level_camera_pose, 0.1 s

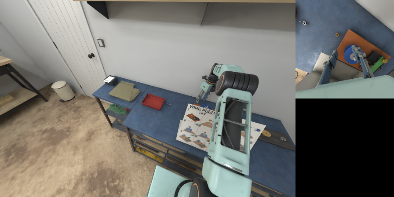R 450 596 574, 0 100 1, 92 -1 38, 56. Base. Camera 1544, 0 71 70, 100 0 0
R612649394500600501592499538056 B500500500

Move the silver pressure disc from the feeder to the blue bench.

R619641388500600501600500497056
